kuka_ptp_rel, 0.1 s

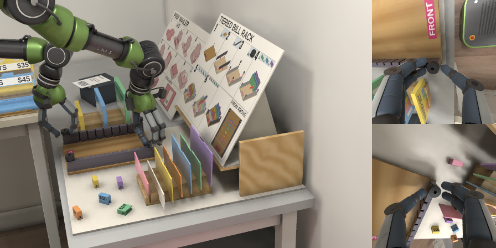R joints -17 42 20 28 -70 67, 611 -41 62, 10 -20 -97, 45 -86 23, 29, tips 0 -24 146, 12 23 146, -12 22 147. L joints -15 -5 88 1 -111 3, 393 136 60, 22 -5 -98, -95 21 -22, 29, tips 0 23 145, 12 -23 147, -12 -22 147. Torso joints 805. Base. Camera 352 -1324 691, 25 88 -41, 95 -29 -5

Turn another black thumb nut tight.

R: PTP_REL {A1 0.00, A2 -0.03, A3 0.05, A4 0.00, A5 -0.03, A6 0.01}
R: GRIP(27.7)
R: SET_thumb({thumb_x 0.0, thumb_y 2.5, thumb_z 0.0})
R: SET_index({index_x 0.0, index_y -2.1, index_z 0.0})
R: SET_middle({middle_x 0.0, middle_y -2.6, middle_z 0.0})
L: GRIP(27.8)
L: SET_thumb({thumb_x 0.0, thumb_y -2.0, thumb_z 0.0})
L: SET_index({index_x 0.0, index_y 2.5, index_z 0.0})
L: SET_middle({middle_x 0.0, middle_y 3.4, middle_z 0.1})
